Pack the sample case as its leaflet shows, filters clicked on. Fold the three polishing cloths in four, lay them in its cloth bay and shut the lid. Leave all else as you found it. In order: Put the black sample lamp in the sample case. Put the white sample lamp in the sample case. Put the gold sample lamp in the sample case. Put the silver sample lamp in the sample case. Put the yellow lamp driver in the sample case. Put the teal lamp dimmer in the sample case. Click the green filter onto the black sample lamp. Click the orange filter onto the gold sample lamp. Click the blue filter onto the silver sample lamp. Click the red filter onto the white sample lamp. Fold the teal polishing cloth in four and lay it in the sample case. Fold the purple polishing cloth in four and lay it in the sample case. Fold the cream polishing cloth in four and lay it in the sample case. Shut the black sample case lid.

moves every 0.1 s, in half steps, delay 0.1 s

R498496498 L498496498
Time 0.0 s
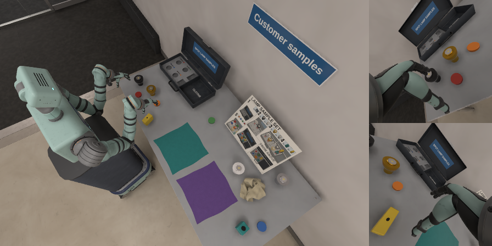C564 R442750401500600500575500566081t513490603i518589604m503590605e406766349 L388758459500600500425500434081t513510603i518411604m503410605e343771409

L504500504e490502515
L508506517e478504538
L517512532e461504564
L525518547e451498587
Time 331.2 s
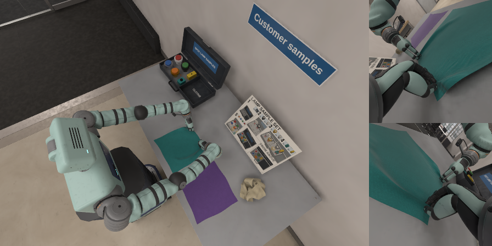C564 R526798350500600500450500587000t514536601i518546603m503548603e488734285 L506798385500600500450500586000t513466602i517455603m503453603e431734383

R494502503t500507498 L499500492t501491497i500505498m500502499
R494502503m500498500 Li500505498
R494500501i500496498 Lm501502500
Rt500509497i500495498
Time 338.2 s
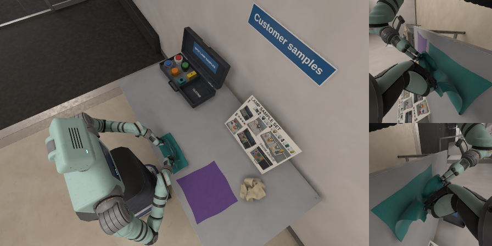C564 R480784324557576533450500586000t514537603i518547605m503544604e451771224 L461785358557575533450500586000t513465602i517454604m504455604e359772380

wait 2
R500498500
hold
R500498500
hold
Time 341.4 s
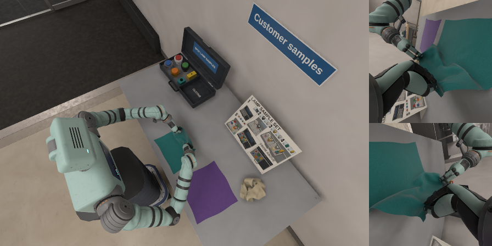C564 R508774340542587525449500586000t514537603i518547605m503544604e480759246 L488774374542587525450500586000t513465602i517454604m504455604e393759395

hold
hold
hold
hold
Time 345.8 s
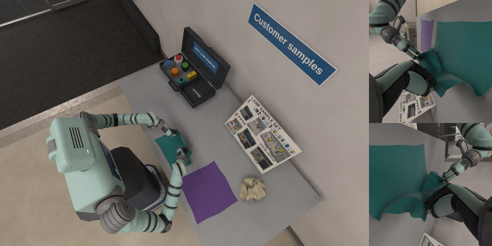C564 R500777335559573535449500586000t514537603i518547605m503544604e467767236 L480777369559573534450500586000t513465602i517454604m504455604e377768387

R473514485512500483500 L475514485510500483500e453518471
R475520485510500481500 L475518487510500481500e451518471
R475522487510500481500 L475522487512500481500e449514470
R475522487510500483500 L475524485512502483500e451512471
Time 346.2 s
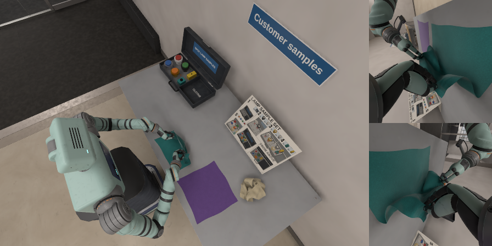C564 R495781332568561540449500586000t514537603i518547605m503544604e455771229 L475781367568561540450500586000t513465602i517454604m504455604e366772381

R477522488510500483500 L477522486510502483500
R477524488510500483500 L477522486510500483500
R475522485510500481500 L475522485510500483500
R475522485510500481500 L475522487510500481500
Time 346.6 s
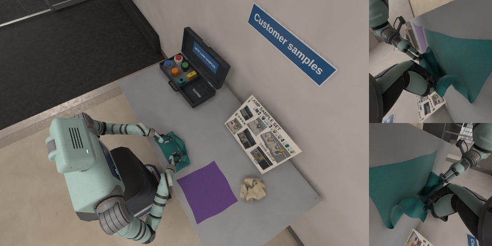C564 R490786329576548544449500586000t514537603i518547605m503544604e445773223 L470786364576549544450500587000t513465602i517454604m504455604e356773375

R475522485510500483500 L475522485510500481500
R475522485512500483500 L475522485510500483500
R475522485512500483500 L475522487510500483500
R477522486510500483500 L477522488510500483500
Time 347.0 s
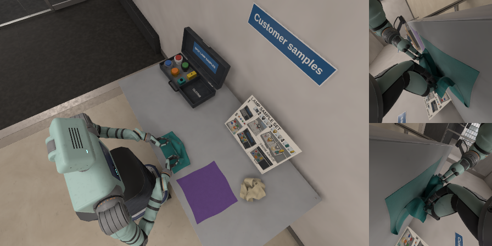C564 R485791326581534548449499586000t514537603i518547605m503544604e436773218 L465790361581534547450500587000t513465602i517454604m504455604e347773370

R479520488508500485500 L479520488510500485500
R481518490507500487500 L481518488507500487500
R487512493505500490500 L487512493505500490500
R492506495503500494500 L492506495503500494500
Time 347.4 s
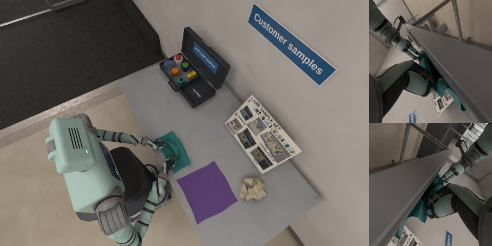C564 R482794324584523549449500586000t514537603i518547605m503544604e430772216 L461794359584523549450500587000t513465602i517454604m504455604e342772367

L496502498
hold
hold
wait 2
L502498502
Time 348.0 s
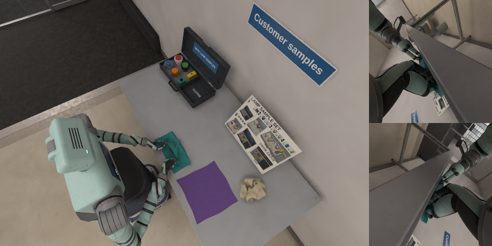C564 R481795324584522549449500586000t514537603i518547605m503544604e429772216 L461795358584522549450500587000t513465602i517454604m504455604e342772366

R498498500
hold
hold
R498498498 L496498498
R494498495502500500500 L492498495
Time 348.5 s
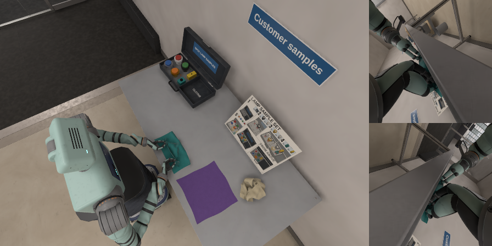C564 R481795324584522549449500586000t514537603i518547605m503544604e429772216 L461795359584522549450500587000t513465602i517454604m504455604e342772366

R491498493 L490498495500500498500
R489500493 L487500493
R489500493 L487500493
R489500493 L488498495
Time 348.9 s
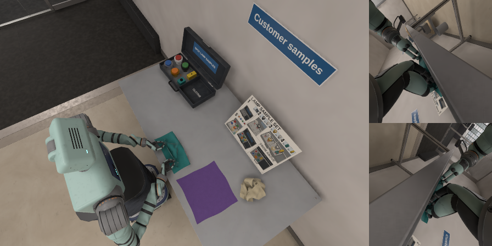C564 R479795323584522549449499586000t514537603i518547605m503544604e427772214 L459795357585522549450500587000t513465602i517454604m504455604e339772365

R492500495 L490500495
R496498498 L494500497500498500500
hold
hold
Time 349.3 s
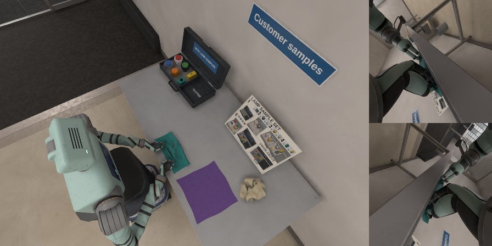C564 R478796322584522549449499586000t514537603i518547605m503544604e426771214 L457796357584522549449500586000t513465602i517454604m504455604e338771364

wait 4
R500498500
hold
hold
Rt500507497i499492497m501500500 Lt501493497i500505498m499500500
Rt499495500i499503499m500508501 Lt500505500i500495500m500492501
Rt499481502i499514500m500518501 Lt500518502i500484501m500483502
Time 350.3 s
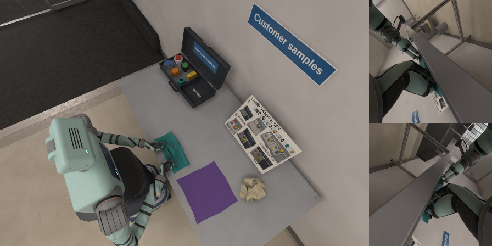C564 R478796322584522549449499586000t514537602i518548605m503546604e426771214 L457796357584522549449500586000t513465602i518453604m503453604e338771364

Rt499476502i499518500m500520501 Lt500522502i500481501m500481501
Rt499480502
Ri500508500
Rm500502500 Lm500498500
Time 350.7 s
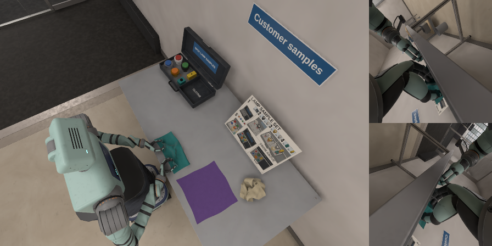C564 R478796322584522549449499586038t512514605i517565605m503565605e426771214 L457796357584522549449500586038t513485604i518435605m503435605e338771364

hold
hold
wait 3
R494498495 L492498495t500501500i500499500m500499500
R489498491t500499500i500502500m500502500 L485496492t500502500i500498500m500498500
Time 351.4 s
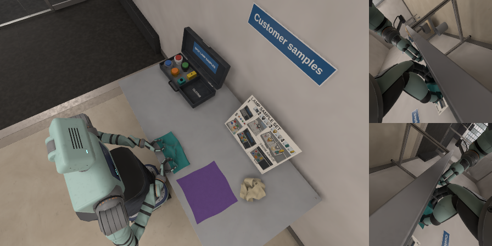C564 R478796322584522549449499586041t512513605i517566605m503566605e426771214 L457796357584522549449500586040t513487604i518434605m503435605e338771363

R482496484 L477496490
R474494479498500500500t500498500 L471496489t500502500i500498500m500498500
R474490477496500504500i500501500m500501500 L466492494497502506500
R478484476495502510500 L468486503495502512500
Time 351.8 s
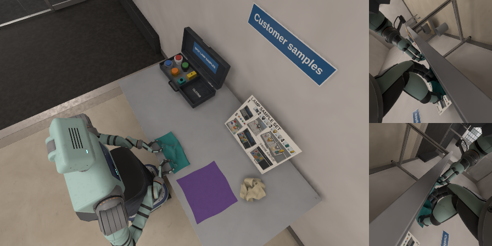C564 R473795318584523549449500586044t512511605i518567605m503568605e422769210 L452795354584522549450500586044t513489604i518432605m503432605e332769363

R489478475493502513500 L473476509492500515500
R499470474490500515500e501486476 L479468512490498517500
R505466476490500517500e508488479 L482466514490500517500
R510466479490500519500e518490484 L484466516490500517500
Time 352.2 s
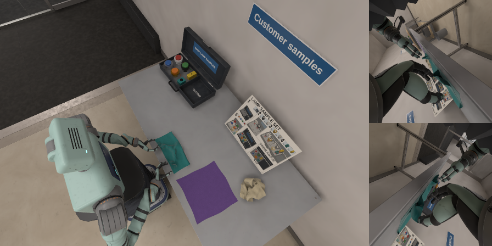C564 R471791312581534547450500587045t512511605i518568605m503568605e421766205 L446790356581535547450500586044t513489604i518432605m503432605e328766366

R514464481490500519500 L486464519490500519500e496490520
R516464482488500519500 L488464521488500521500
R520466482488500521500 L490466523488500519500
R520466484490500521500 L493466525490500519500
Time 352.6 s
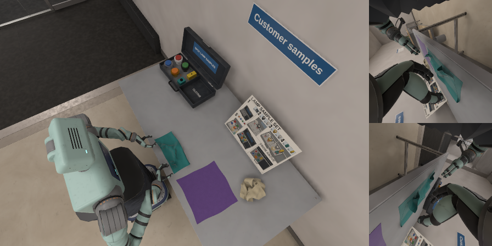C564 R474784308575550543450500586045t512511605i518568605m503568605e429764202 L442784360575551543450500587044t513489604i518432605m503432605e328764373

R520466484490500519500 L497466526490500519500
R522466484488500517500 L499468526490498519500
R520470484490500515500 L499470524490498517500
R516476486493502513500e536494502 L500474520493500513500
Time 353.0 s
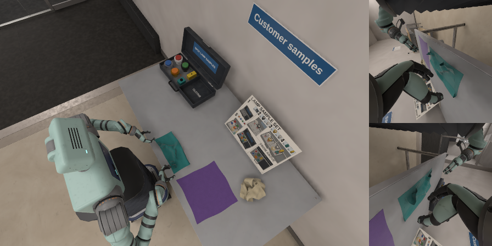C564 R478777304567563539449500586045t512511605i518568605m503568605e441761200 L441777366566564539450499586044t513489604i518432605m503432605e333761383

R511482491495502510500e500516520 L500482516495500510500e517494526
R507488495495500506500e470530533 L501488510495500506500e511500509
R502492496498500504500e473522525 L500492504
hold
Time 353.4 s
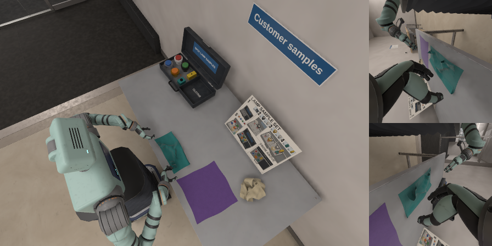C564 R480775302562569536450500586045t512511605i518568605m503568605e438765205 L441774369562570536450500587044t513489604i518432605m503432605e336761387

hold
hold
B500501498
B499506491
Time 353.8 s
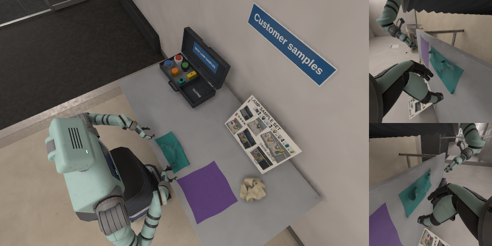C564 R480775302562570536450500587045t512511605i518568605m503568605e438765205 L441774369562570536450500587044t513489604i518432605m503432605e336761387

B497513480
B495520470
B494526461
B493532452
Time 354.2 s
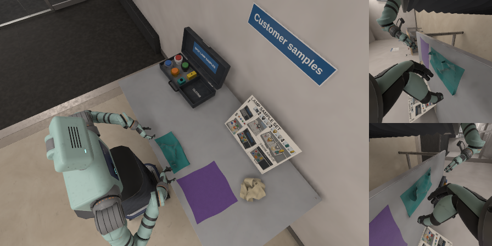C564 R477775300564570531456500590045t512511605i518568605m503568605e424765207 L442774369564570532456499590044t513489604i518432605m503432605e338761398

R498496504 B493538444
L500498502 B492542437
B492546432
B492549427
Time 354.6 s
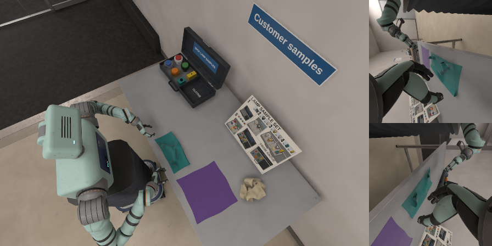C564 R465774298569570519473500596045t512511605i518568605m503568605e396765217 L444774373569570520473500596044t513489604i518432605m503432605e347761420

B491551423
B491552421
B491553421
B491553422
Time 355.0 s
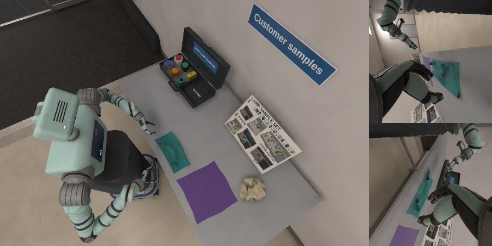C564 R450774299572570503496500600045t512511605i518568605m503568605e363765236 L446774376572569503496500600044t513489604i518432605m503432605e365761445

B491551425
B492548428
B492545432
B492541439
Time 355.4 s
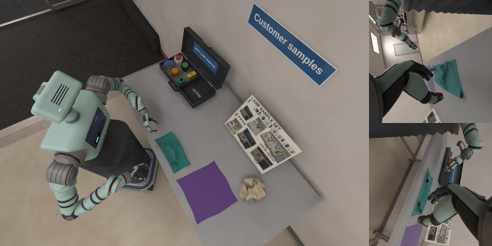C564 R436774304570570486519500598045t512511605i518568605m503568605e338765261 L450774380571569486519500598044t513489604i518432605m503432605e386761464

B493536446
B494530454
B495525463
B496519472
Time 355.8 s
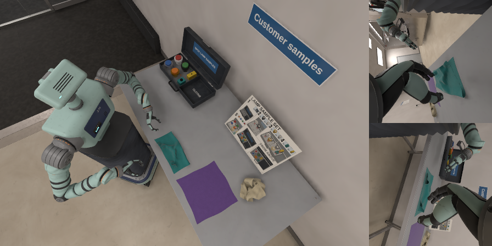C564 R427774308567570475534500594045t512511605i518568605m503568605e325765280 L453774381568569475534500594044t513489604i518432605m503432605e401761474

B498511482
B499505492
hold
hold
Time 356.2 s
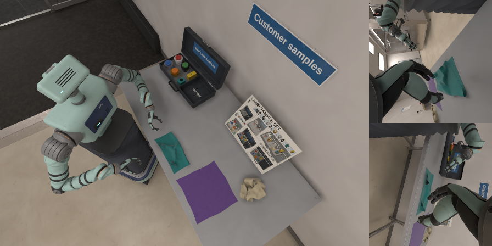C564 R425774310566570472539500592045t512511605i518568605m503568605e322765284 L454774381566570472538500592044t513489604i518432605m503432605e405761476

hold
hold
hold
R500498502504504502500e501508514 L506496499500498504500
